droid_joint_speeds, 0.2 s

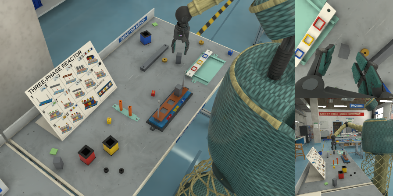R joints 119 53 38 114 -84 -58 -72, 660 -326 104, 0 0 -100, 84 54 0, 56. Torso joints 704. Base. Camera -125 742 1253, 44 -46 -77, -71 -70 0

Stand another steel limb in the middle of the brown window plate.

[-0.08, -0.04, -0.03, -0.03, -0.05, 0.09, 0.03, 0.50, 0.000, 0.000, 0.000, 0.00]
